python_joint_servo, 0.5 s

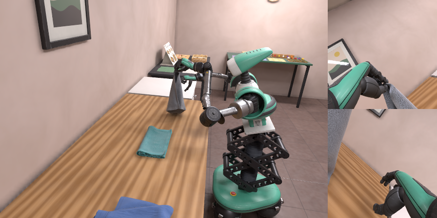R joints 61 78 -34 134 45 -51 49, 563 -209 946, 49 13 -86, 83 22 51, 60, tips 15 9 124, 24 84 125, 6 84 125, -10 40 66, -21 39 60. L joints 93 42 -39 127 34 -76 48, 568 82 1163, 75 -22 -63, -60 18 -78, 0, tips 15 -36 125, 24 -49 125, 2 -47 125, -10 -43 56, -22 -42 51. Torso joints 121. Base. Camera 340 1655 1540, 18 -90 -39, -98 -21 3
right.servo_j([1.072, 1.370, -0.597, 2.347, 0.789, -0.892, 0.860])
right.gripper.move(0.060)
right.move_thumb(0.015, 0.009, 0.124)
right.move_index(0.024, 0.084, 0.125)
right.move_middle(0.006, 0.084, 0.125)
right.move_ring(-0.010, 0.040, 0.066)
right.move_little(-0.021, 0.039, 0.060)
left.servo_j([1.630, 0.740, -0.674, 2.213, 0.587, -1.319, 0.844])
left.gripper.move(0.000)
left.move_thumb(0.015, -0.036, 0.125)
left.move_index(0.024, -0.049, 0.125)
left.move_middle(0.002, -0.047, 0.125)
left.move_ring(-0.010, -0.043, 0.056)
left.move_little(-0.022, -0.042, 0.051)
torso.move(0.121)
base.move(0.000, 0.000, 0.000)

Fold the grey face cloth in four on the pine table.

right.servo_j([1.070, 1.371, -0.597, 2.346, 0.789, -0.890, 0.861])
right.move_middle(0.006, 0.085, 0.125)
right.move_ring(-0.010, 0.040, 0.065)
left.servo_j([1.803, 0.580, -0.812, 2.085, 0.367, -1.510, 0.922])
left.move_thumb(0.018, -0.060, 0.115)
left.move_index(0.021, -0.040, 0.121)
left.move_middle(0.005, -0.039, 0.120)
left.move_ring(-0.010, -0.044, 0.055)
